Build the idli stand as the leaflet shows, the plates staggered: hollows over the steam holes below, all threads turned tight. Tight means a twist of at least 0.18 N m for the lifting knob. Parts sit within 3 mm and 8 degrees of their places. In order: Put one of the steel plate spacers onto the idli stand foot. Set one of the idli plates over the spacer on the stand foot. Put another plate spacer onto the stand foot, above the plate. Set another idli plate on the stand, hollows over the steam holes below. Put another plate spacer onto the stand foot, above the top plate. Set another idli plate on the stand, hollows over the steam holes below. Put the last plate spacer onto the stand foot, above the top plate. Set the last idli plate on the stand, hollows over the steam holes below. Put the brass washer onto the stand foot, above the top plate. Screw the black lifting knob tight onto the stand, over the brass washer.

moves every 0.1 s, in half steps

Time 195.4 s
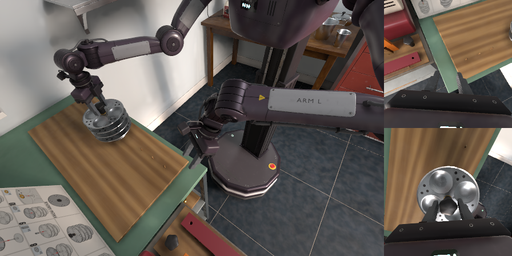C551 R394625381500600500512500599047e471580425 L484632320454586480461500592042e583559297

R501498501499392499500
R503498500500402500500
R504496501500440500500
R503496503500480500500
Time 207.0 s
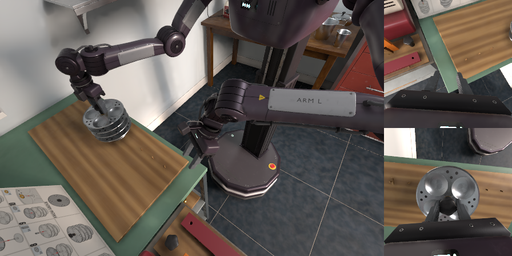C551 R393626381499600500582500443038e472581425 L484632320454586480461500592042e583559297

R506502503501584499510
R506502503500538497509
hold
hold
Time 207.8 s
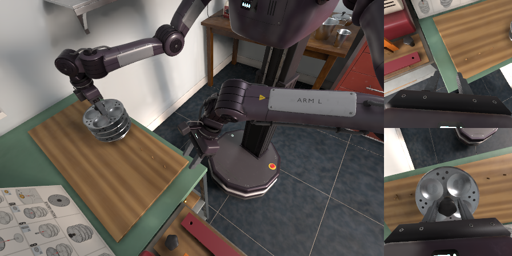C551 R394626381500600500575500434047e471579424 L485632320454586480461500592042e583559297

R503498503500402500500
R503498503500394500500
R503496503500392500500
R504496501500392500500
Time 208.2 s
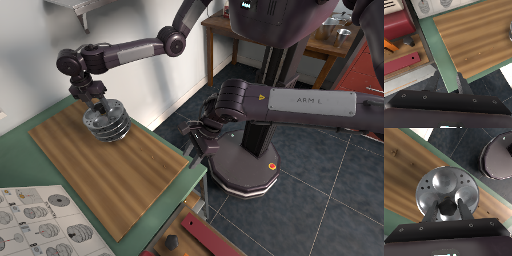C551 R394626381500600500599500510047e473581425 L485632320454586480461500592042e583559297

R503498500500394500500
R501498501500394500500
R501498501499394501500
R503498503499394499500
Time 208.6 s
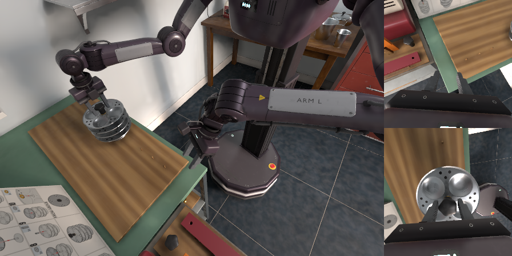C551 R394626381500600500560500580047e472581426 L485632320454586480461500592042e583559297

R504498501500394500500
R501496501500394500500
R501496501500394500500e486484498
R501496501499392499500
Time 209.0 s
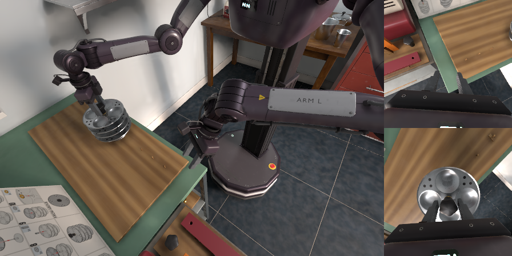C551 R394626381500600500481500598047e470579425 L484632320454586480461500592042e583559297

R504500501499418499500
R503496503499462501500
hold
hold
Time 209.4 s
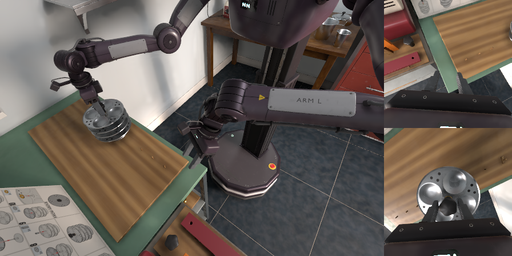C551 R394626381500600500454500589047e469578425 L484632320454586480461500592042e583559297

R504498501500502500482
hold
hold
hold
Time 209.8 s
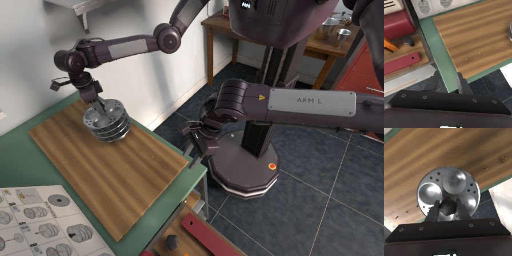C551 R394626381500600500455500589038e469578425 L484632320454586480461500592042e583559297

R503498500
hold
R503498500500524500500
R503500500500570500500
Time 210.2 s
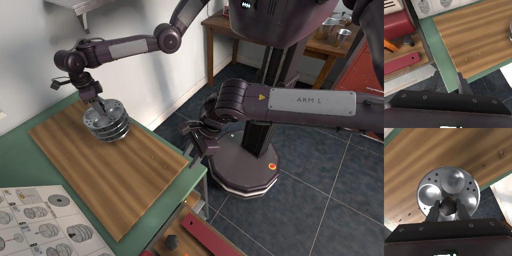C551 R394626381500600500469500595038e469578425 L485632320454586480461500592042e583559297

R503500500500600500500
R503502500500606500500
R503502500500608500500
R503502500500608500500
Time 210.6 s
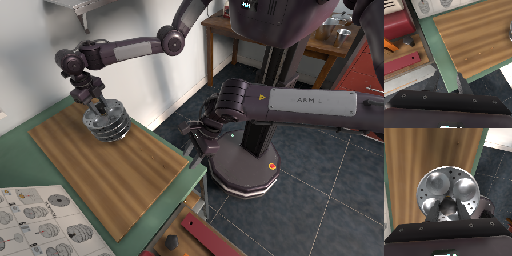C551 R394626381500600500549500587038e472581425 L485632320454586480461500592042e583559297

R503502500500608500500
R503502503500608500500
R503502503500608500500
R504502501500608500500
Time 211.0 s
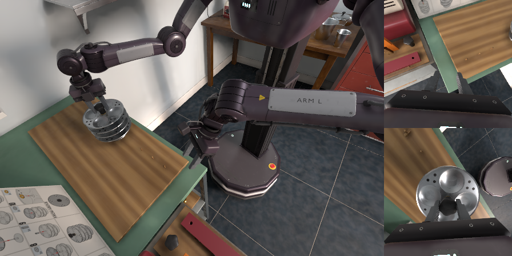C551 R394626381500600500597500523038e473581425 L485632320454586480461500592042e583559297

R504502501500608500500
R504502501500608500500
R504502501500608500500
R504502501500608500500
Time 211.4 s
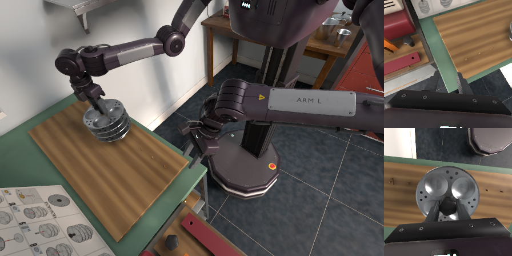C551 R394626381500600500583500444038e472580425 L484632320454586480461500592042e583559297

R506502503500584500500e491480483
R506502503500540500500
hold
hold
R506502503500500500510
